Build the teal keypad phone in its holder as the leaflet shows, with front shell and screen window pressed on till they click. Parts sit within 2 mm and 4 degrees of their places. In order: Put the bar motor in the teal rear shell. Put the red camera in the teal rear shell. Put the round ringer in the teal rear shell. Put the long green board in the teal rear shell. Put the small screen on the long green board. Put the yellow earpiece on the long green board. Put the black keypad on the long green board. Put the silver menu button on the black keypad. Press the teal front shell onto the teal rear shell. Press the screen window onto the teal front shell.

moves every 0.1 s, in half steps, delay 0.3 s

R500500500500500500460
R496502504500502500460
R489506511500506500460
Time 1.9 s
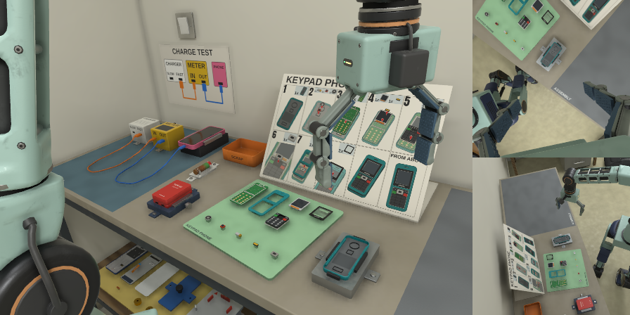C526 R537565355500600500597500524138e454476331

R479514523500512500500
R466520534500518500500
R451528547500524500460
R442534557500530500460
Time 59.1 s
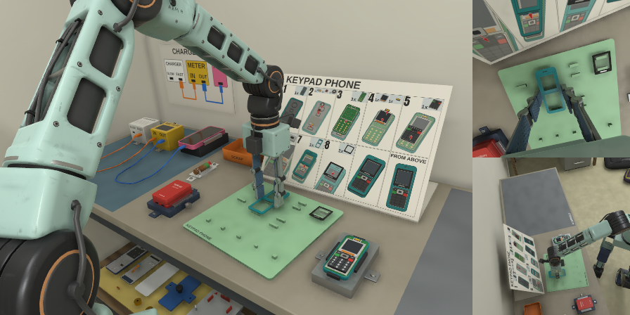C526 R507619434499600499569500428048e456503380

R543464423500496500500
R552474411
R552484409498496500500
R554492407498496500500
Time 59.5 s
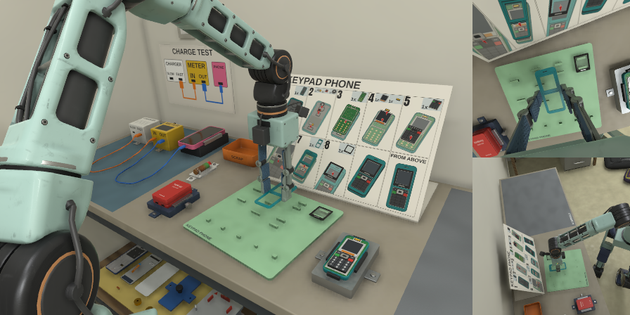C526 R512610425499600500571500430048e457497374

R552496407498496500500
R552502405498496500500
R552506409500496500500
R549512415500496500500e523498481
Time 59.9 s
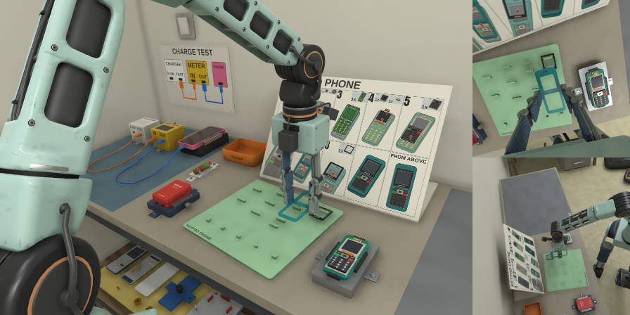C526 R523607405499600500573500432048e461491364

R543514424498496500500
R532520442498496498500
R523524459
R511520479
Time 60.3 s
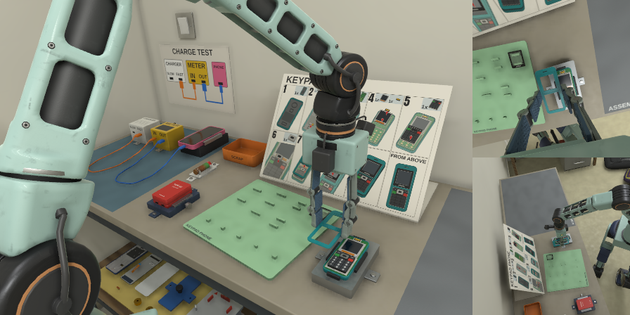C526 R532608388499600500575501434048e466489358

R504514494
hold
hold
R500500500
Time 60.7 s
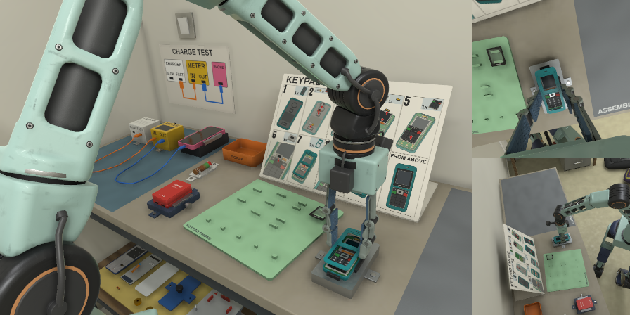C526 R537613379500600499576500435048e470490356

hold
R500502500500498500490
R498506498
R498510498
R500510500
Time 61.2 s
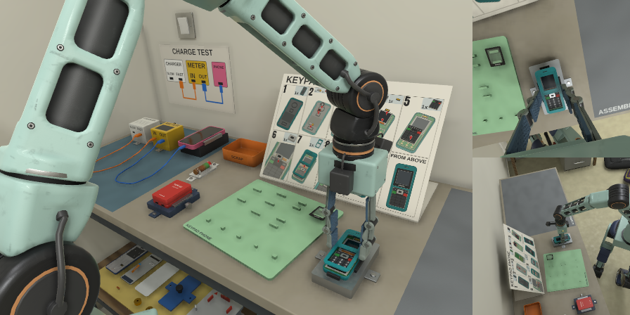C526 R537613379500600499576500435048e471490357

R500508500
R500508500
R500512500
R500518500
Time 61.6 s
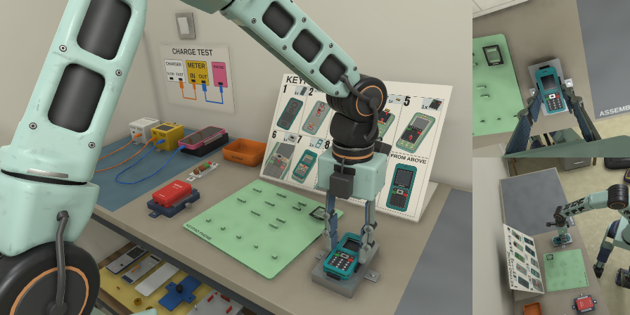C526 R537615378500600499577500436047e471491357

R500522500
R500522500
hold
hold
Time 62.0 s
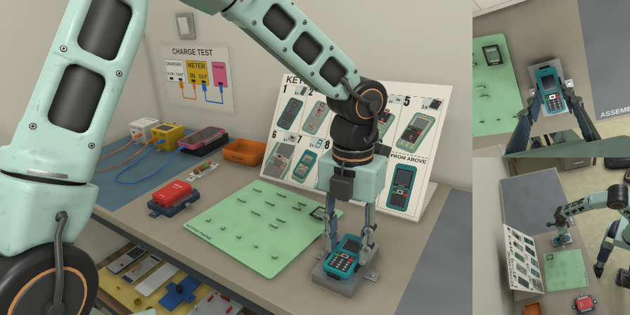C526 R537616378500600500577500436048e472491357

R500512500
R500504500
R500498500
R500494500
hold
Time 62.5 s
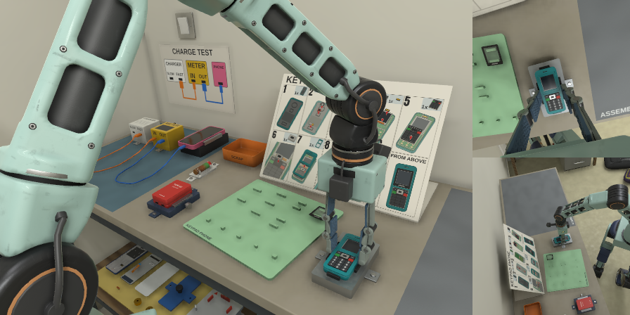C526 R537616378500600500577500436047e472491357

hold
hold
R500502500
R500506500500500500510
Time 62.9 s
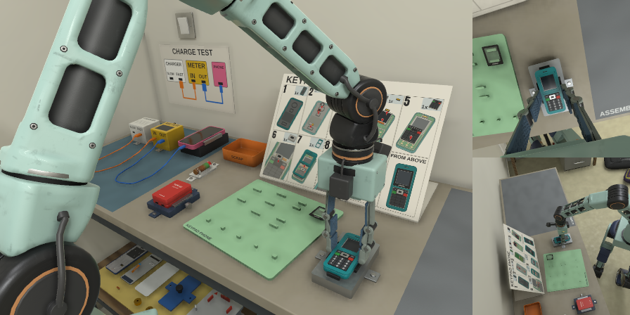C526 R537615378500600499577500436047e471491357

R500506500500500500505
R500502500
hold
hold
hold
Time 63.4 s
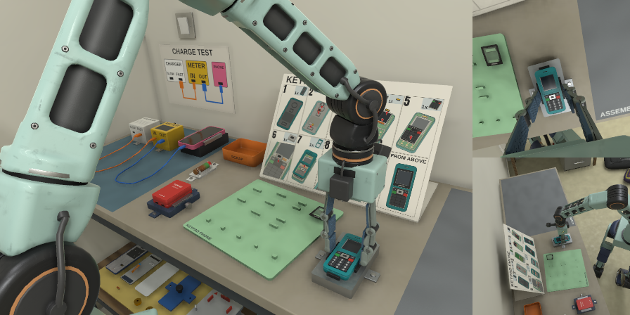C526 R537616378500600499577500436056e472491358

R500490500
R500478504500502500495
R499472522500504500500
R497472546500504500500
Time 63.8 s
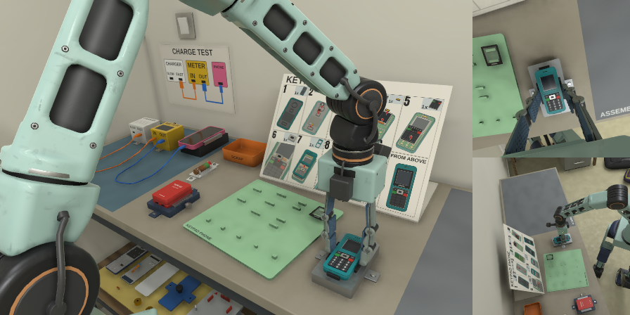C526 R537616378500600499577500436053e472491357

R493478574500504500500
R492486592500506502500
R494496602500506502500
R494504602500506500500
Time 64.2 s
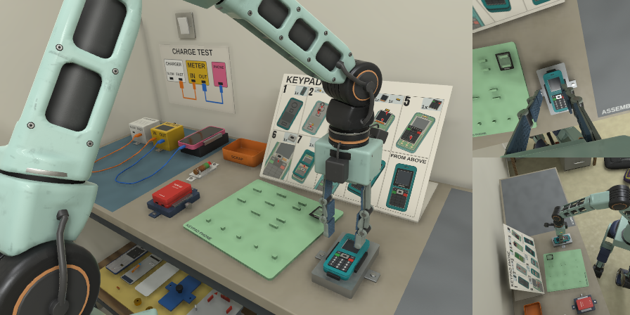C526 R537610385500600499575500434048e469490358

R492514594502506498500
R493522580502506498500
R497528556502506500500
R498530536
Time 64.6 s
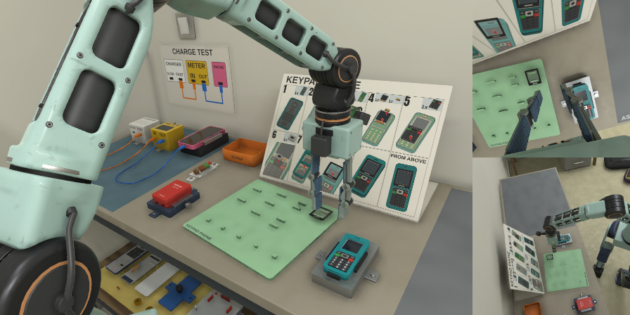C526 R536609404499600499573500431048e469496367

R499524516
R500516506
hold
hold
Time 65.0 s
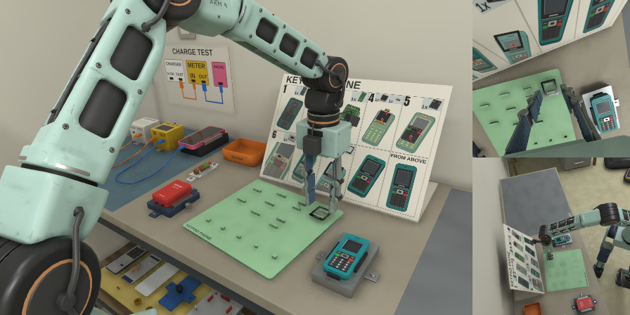C526 R535615418499600499570500428048e470503375

R500500498500502500500
hold
R500502500500500500500
hold
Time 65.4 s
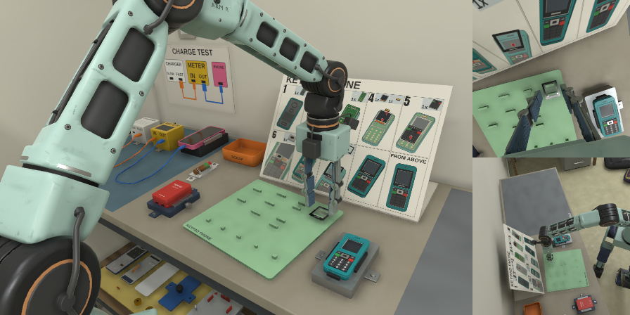C526 R535617418499600500570500428048e471504375

R500510500
R500518502
R500518502
R500510500
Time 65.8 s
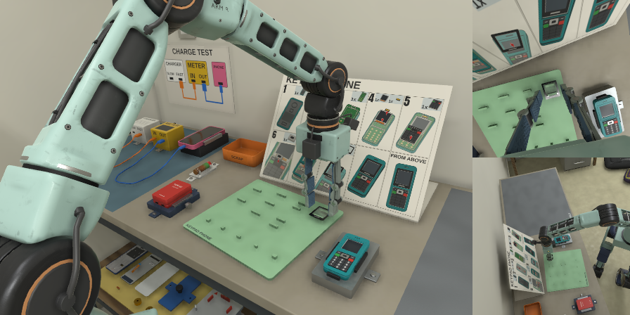C526 R535617418499600500570500428048e471504376

R500504498
hold
hold
R500500500500500500487
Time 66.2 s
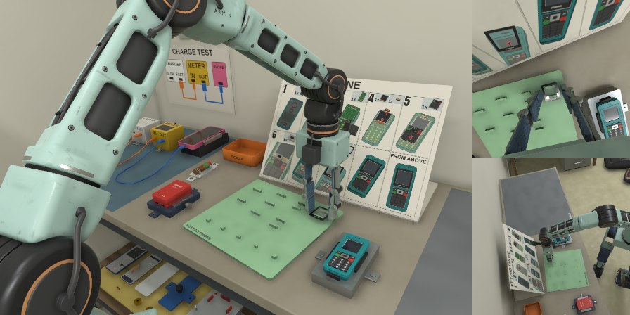C526 R535620418499600499570500428048e472506376

hold
hold
hold
hold
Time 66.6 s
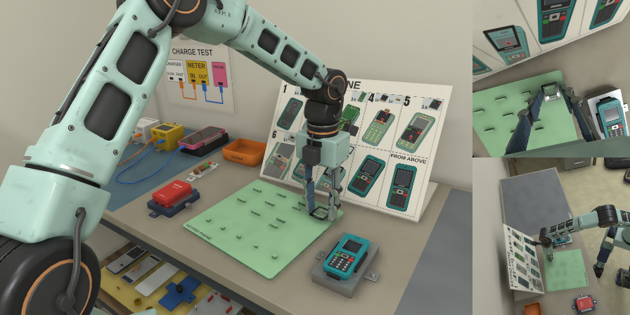C526 R535620418499600499570500428044e472506376

hold
R500490500500500500496
R502478498
R503462488500498500500
R504454472500496500500
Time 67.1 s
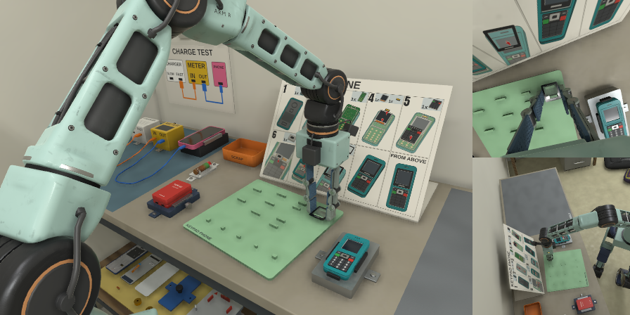C526 R535620418499600499570500428037e472506376

R509454446500494500500
R515464421500494500500
R516480409500494502500
R516492409498494502500
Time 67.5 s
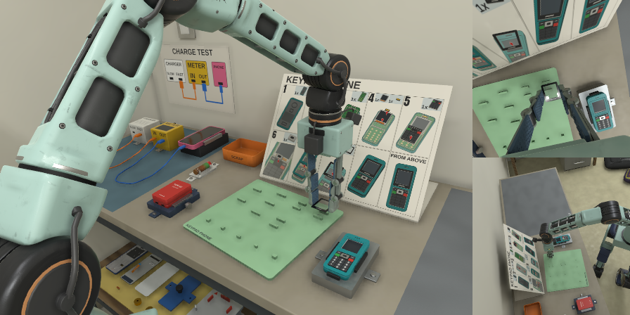C526 R535613415500600500571500429037e470502373

R515502415498494500500
R515510423498494500500
R512518439498494500500
R509522458
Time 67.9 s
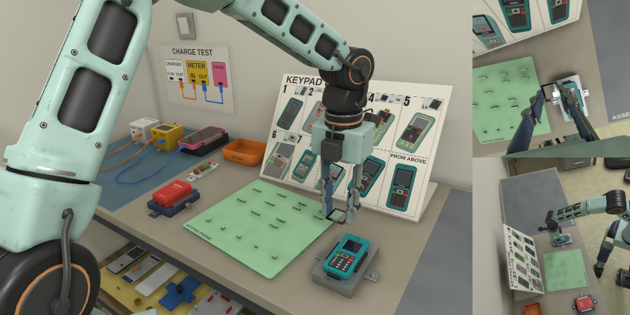C526 R539608395499600500574501433037e470494363

R503520480
R500514494
hold
hold
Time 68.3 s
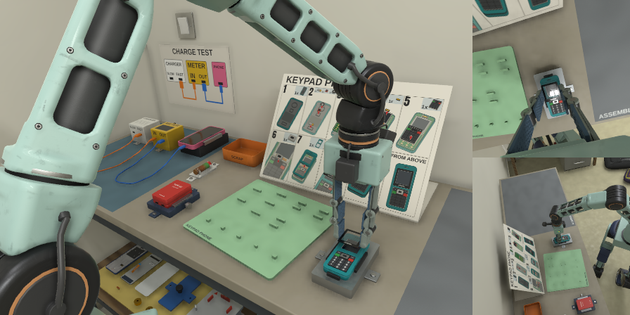C526 R541612383499600499576500436037e473492358

R500500500
hold
R500502500
R500504500
R500508500500498500500
hold
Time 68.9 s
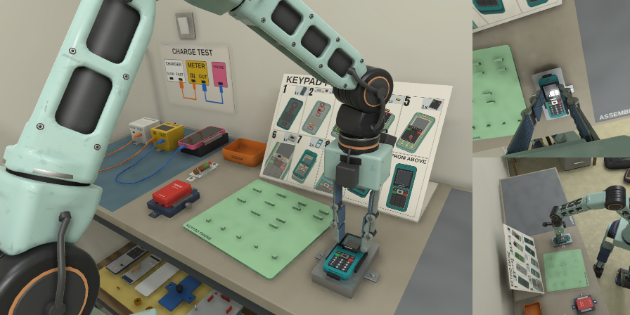C526 R541613383499600499576500435037e473493359

R500504500500500500510
R500502500500500500503
hold
hold
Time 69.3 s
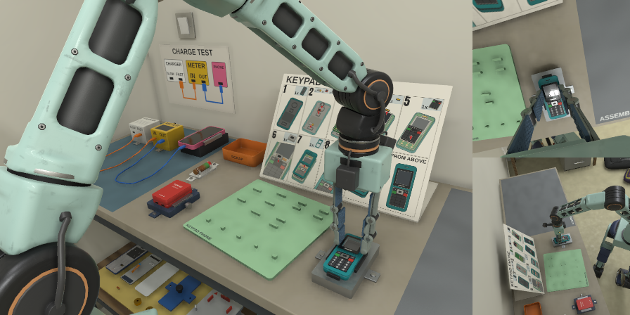C526 R541614383499600499577500436037e474493359

hold
hold
hold
R500496502
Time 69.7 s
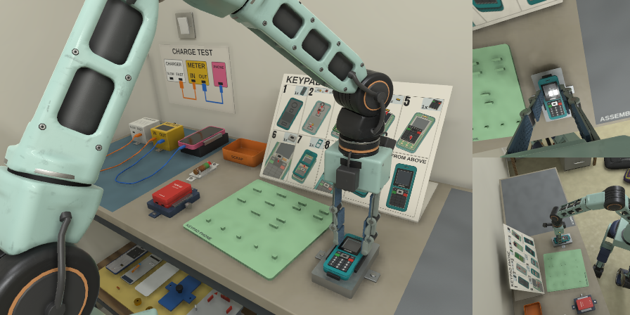C526 R541615383499600499577500436040e474493359

R500492502502500500478
R500492500
hold
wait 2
R500504500
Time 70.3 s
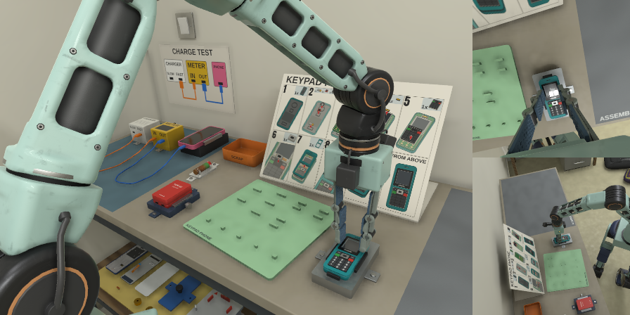C526 R541613383499600500577501436028e473492358

R500508500
R500512500
R500514500
R500518500
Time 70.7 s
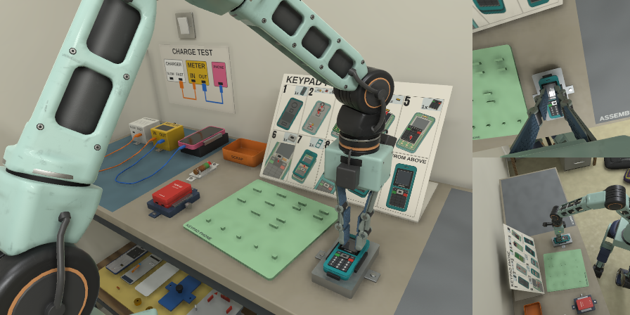C526 R541614383499600500577501436018e474493358

R500524500
hold
R500522502
hold
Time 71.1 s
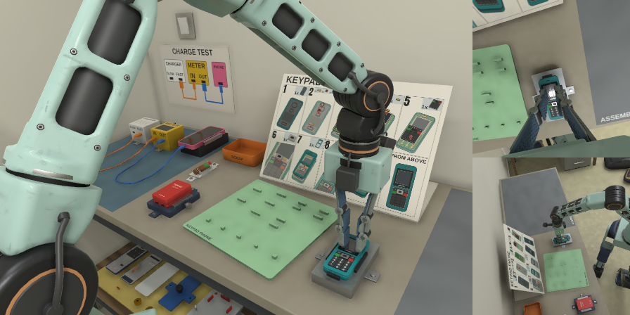C526 R541615383500600500577500436018e474493359

hold
R500508500
R500494500498500500540
R500470500500500500540
R498446500500500500540
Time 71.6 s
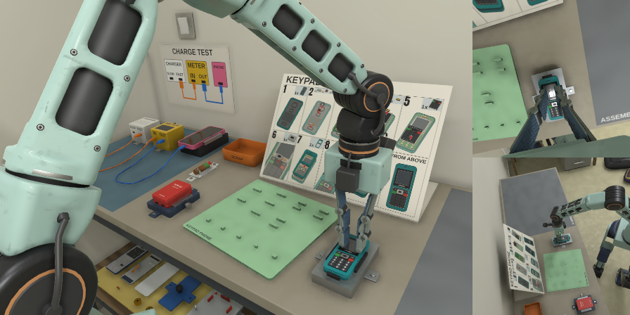C526 R541615383500600500577500436018e474493359

R494434494500500500539
R491436489
R491450485
R491470489
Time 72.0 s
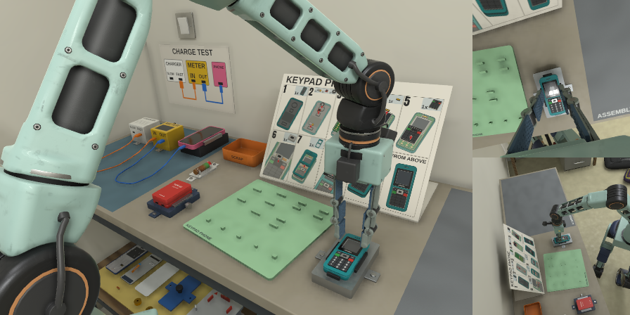C526 R541609383499600500577500436044e472491357

R494488494
hold
hold
hold
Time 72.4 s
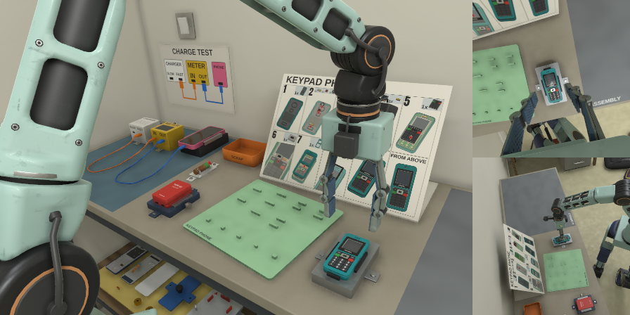C526 R539598380500600500577500436070e467486352

hold
hold
hold
hold
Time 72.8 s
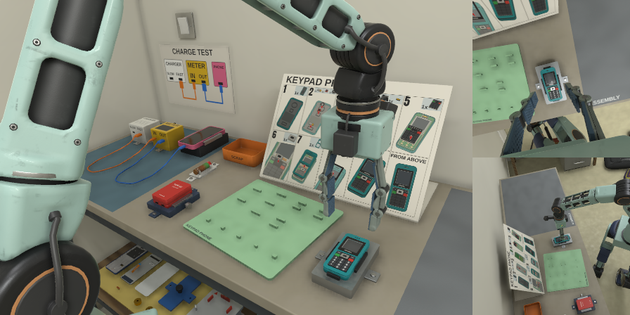C526 R539598380499600500577500436070e467486351

hold
hold
hold
hold
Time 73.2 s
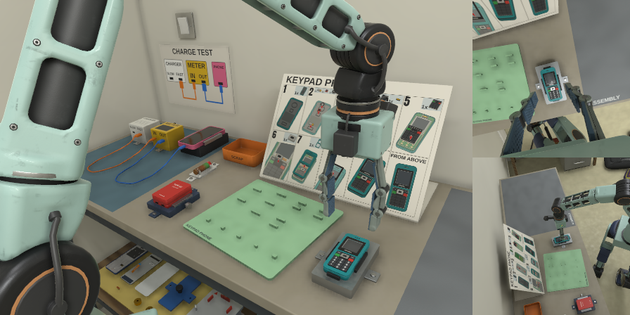C526 R539598380499600499577500436070e467486351

done
